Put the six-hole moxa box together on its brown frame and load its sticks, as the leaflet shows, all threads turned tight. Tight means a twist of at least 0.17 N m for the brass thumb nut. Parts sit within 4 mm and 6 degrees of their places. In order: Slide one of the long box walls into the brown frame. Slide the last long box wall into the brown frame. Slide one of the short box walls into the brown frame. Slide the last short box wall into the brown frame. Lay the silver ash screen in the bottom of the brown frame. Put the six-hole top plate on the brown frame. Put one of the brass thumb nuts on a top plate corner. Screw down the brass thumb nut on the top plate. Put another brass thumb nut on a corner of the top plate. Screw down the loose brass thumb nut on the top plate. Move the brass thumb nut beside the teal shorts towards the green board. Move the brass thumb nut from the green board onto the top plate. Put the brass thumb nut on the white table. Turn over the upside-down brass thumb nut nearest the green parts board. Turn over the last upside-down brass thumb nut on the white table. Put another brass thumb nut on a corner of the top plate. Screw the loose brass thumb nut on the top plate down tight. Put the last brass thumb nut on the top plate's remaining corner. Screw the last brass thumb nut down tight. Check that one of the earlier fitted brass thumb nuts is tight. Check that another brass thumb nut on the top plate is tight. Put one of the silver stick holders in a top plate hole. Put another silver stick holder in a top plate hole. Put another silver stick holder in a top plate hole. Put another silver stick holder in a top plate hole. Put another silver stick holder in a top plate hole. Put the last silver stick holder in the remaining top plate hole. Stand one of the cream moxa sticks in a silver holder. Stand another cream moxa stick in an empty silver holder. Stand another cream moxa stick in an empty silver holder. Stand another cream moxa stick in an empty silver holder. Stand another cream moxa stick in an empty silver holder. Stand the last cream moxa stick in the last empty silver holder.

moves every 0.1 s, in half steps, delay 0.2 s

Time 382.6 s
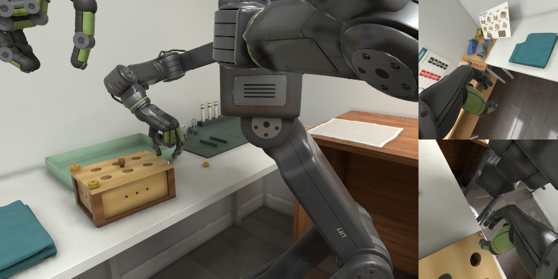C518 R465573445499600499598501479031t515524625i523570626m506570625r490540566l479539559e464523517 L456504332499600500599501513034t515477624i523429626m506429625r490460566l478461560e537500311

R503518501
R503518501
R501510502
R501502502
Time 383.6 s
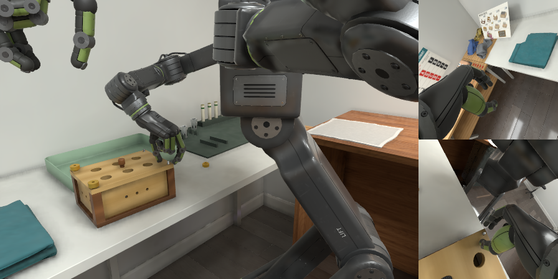C518 R465578445499600499598501479030t515524625i523569626m506570625r490540566l479539559e464526517 L456504332499600500599501513034t515477624i523429626m506429625r490460566l478461560e537500311

Rt500504500i500495500m500495500
Rt500501500i500498500m500499500
Rt500507498i500496499m500497499r500500499
R501498502500502500500t500501500i500499500m500498500r500500501
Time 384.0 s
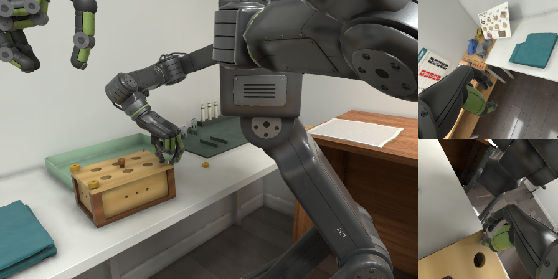C518 R465578445499600499598501479016t515532625i523562626m506563625r490540566l479539559e464526517 L456504332499600500599501513034t515477624i523429626m506429625r490460566l478461560e537500311

R501498502500508500500
R501500502500522500500r500500501
R501500502498550501500
R502498504498578501500e530506566
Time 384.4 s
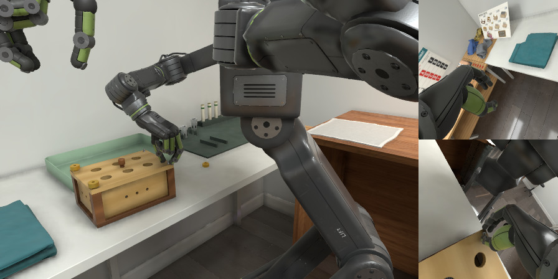C518 R465578445499600499596501471013t515533625i523560626m506561625r490540567l479539559e465526519 L456504332499600500599501513034t515477624i523429626m506429625r490460566l478461560e537500311

R502498504500590500500
R504498503500592500500
R503498501498592501500
R503498501498590501500
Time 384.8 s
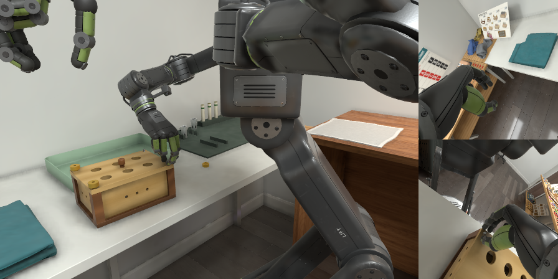C518 R465578446499600500567500426013t515533625i523560626m506561625r490540567l479539559e471528530 L456504332499600500599501513034t515477624i523429626m506429625r490460566l478461560e537501311

R503500501498588501500
R503500501498588501500
R504498503500590500500
R503498501500588500500
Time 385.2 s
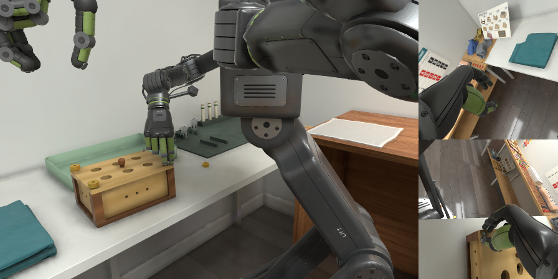C518 R465578446499600499505499400013t515533625i523560626m506561625r490540567l479539559e480529542 L456504332499600500599501513034t515477624i523429626m506429625r490460566l478461560e537501311

R500498500498582501500
R500498500498570501500
R498498501501544502500
R499500503
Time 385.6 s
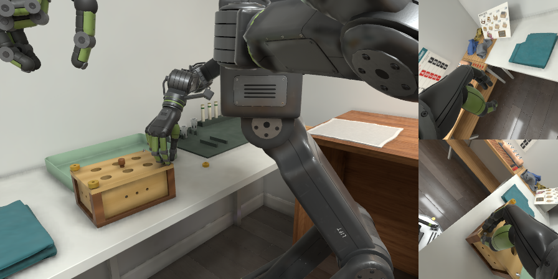C518 R466578446500600498445498416013t515533625i523560626m506561625r490540567l479539559e486537544 L456504332499600500599501513034t515477624i523429626m506429625r490460566l478461560e537501311

R501500502500502500500
hold
hold
Rt500496500i500504500m500503500
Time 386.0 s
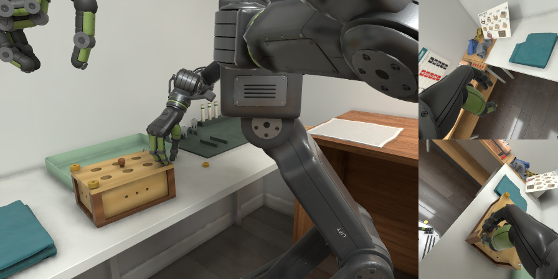C518 R466578446499600498435498424013t515533625i523560626m506561625r490540567l479539559e487542541 L456504332499600500599501513034t515477624i523429626m506429625r490460566l478461560e537501311

Rt500491500i500509500m500509500
hold
hold
hold
hold
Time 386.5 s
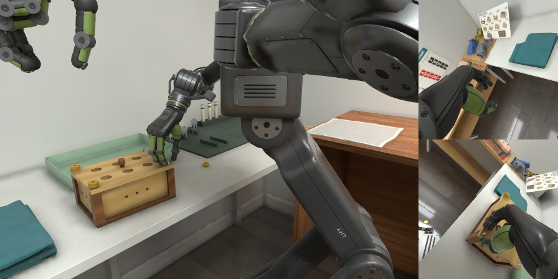C518 R466578446499600498435498424027t515526625i523568626m506568625r490540567l479539559e487542541 L456504332499600500599501513034t515477624i523429626m506429625r490460566l478461560e537501311

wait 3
R501492502
R501484502
R501480502
R499478503500496500500
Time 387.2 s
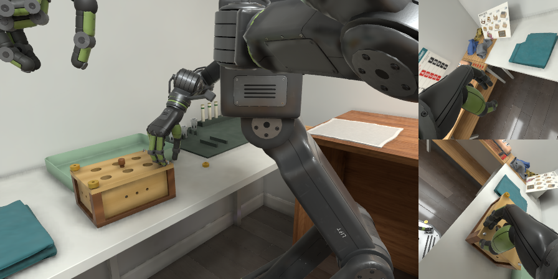C518 R466577446499600498435498424031t515524625i523569626m506570625r490540567l479539559e487541541 L456504332499600500599501513034t515477624i523429626m506429625r490460566l478461560e537501311

R499486503502464499500
R501496502502428499500
R499498503500412500500
R497496504499410498500
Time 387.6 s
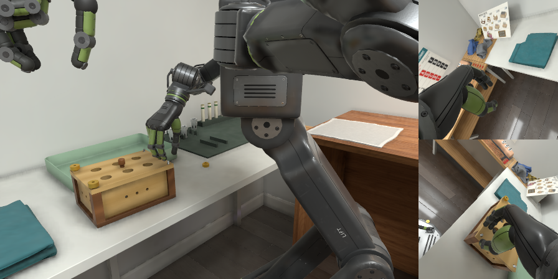C518 R466574446499600499444499417031t515524625i523569626m506570625r490540567l479539559e485537542 L456504332499600500599501513034t515477624i523429626m506429625r490460566l478461560e537501311

R497496504499410498500
R498498501497410499500
R500500500499408498500
R500498500500410500500
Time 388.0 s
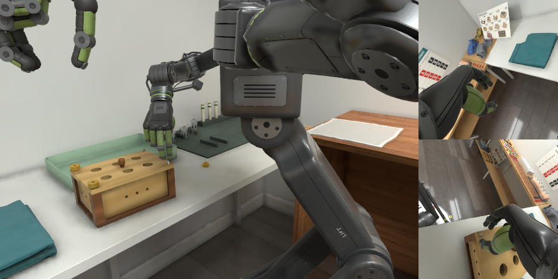C518 R465573446499600500507500400031t515524625i523569626m506570625r490540567l479539559e479526543 L456504332499600500599501513034t515477624i523429626m506429625r490460566l478461560e537501311

R500496500500410500500
R498498501500410500500
R500498500500408500500
R501498502500414500500
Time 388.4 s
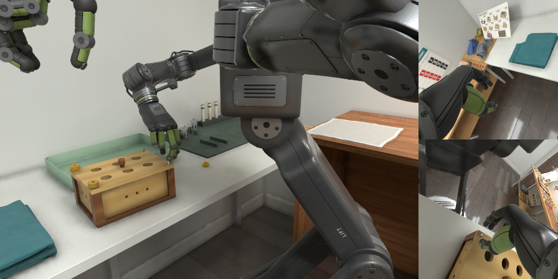C518 R465573446499600499569500427031t515524625i523569626m506570625r490540567l479539559e471525532 L456504332499600500599501513034t515477624i523429626m506429625r490460566l478461560e537501311

R501498502502444499500
R501500502502478499500
hold
hold
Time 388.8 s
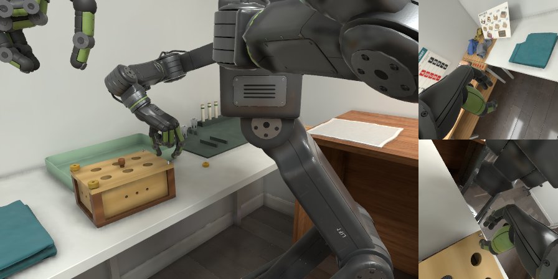C518 R465573445499600499597500478031t515524625i523569626m506570625r490540567l479539559e464524518 L456504332499600500599501513034t515477624i523429626m506429625r490460566l478461560e537501311

R501506502
R501514502
R502518499
R503518501
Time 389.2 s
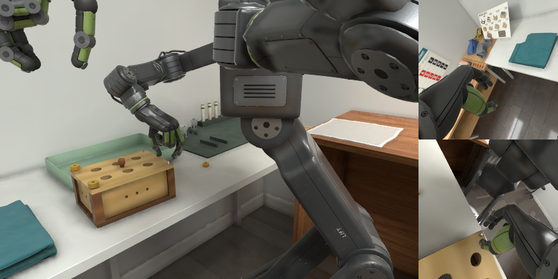C518 R465574446499600499598500479031t515524625i523569626m506570625r490540567l479539559e464524517 L456504332499600500599501513034t515477624i523429626m506429625r490460566l478461560e537500311

R501512502
hold
hold
hold
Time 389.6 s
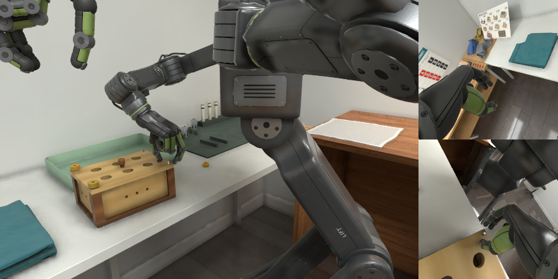C518 R465578445499600499598500479031t515524625i523569626m506570625r490540567l479539559e464526517 L456504332499600500599501513034t515477624i523429626m506429625r490460566l478461560e537501311

R501500502
Rt500507500i500493500m500495500
hold
R501500502t500507500i500493500m500495500
Rt500504500m500495500
Rt500503499i500497499m500498499r500500499
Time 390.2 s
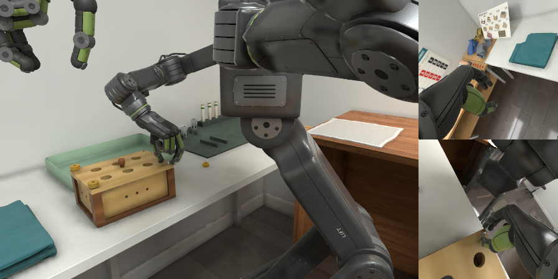C518 R465578445499600499598500479020t515530625i523563626m506566625r490540567l479539559e464526517 L456504332499600500599501513034t515477624i523429626m506429625r490460566l478461560e537501311

Rt500509497i500495498m500496498r500501498l500500499
R501498502500502500500t500501500i500500499m500498500r500501500l500500501
R501498502500510500500t500498501e501494506
R503498501498522501500i500502501r500500501
